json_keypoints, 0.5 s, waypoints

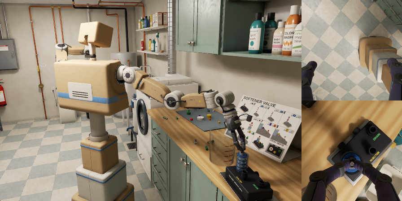R -54 -902 164, -9 -40 -91, -98 20 0, 2, tips 0 -10 146, 0 9 147. L 365 367 276, 0 0 -100, 0 -100 0, 126, tips 0 75 146, 0 -74 147. Base. Camera -1058 -994 642, 85 47 -26, 48 -88 -2
{"right": {"points": [-43.7, -854.2, 273.7, -43.0, -904.5, 164.2, -64.9, -900.0, 164.3], "thumb": [0.0, -9.6, 146.4], "index": [0.0, 9.4, 146.9]}, "left": {"points": [365.1, 366.4, 396.1, 364.9, 293.5, 276.0, 365.0, 439.6, 276.2], "thumb": [0.0, 74.6, 146.0], "index": [0.0, -74.0, 146.6]}, "base": [0.0, 0.0, 0.000]}

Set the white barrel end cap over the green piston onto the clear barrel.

{"right": {"points": [-43.8, -854.4, 272.8, -13.7, -910.7, 163.1, -94.4, -893.9, 163.3], "thumb": [0.0, -41.0, 146.3], "index": [0.0, 40.8, 146.7]}, "left": {"points": [365.2, 366.2, 396.2, 364.9, 293.3, 276.2, 365.0, 439.4, 276.3]}, "base": [-0.1, 0.0, 0.000]}
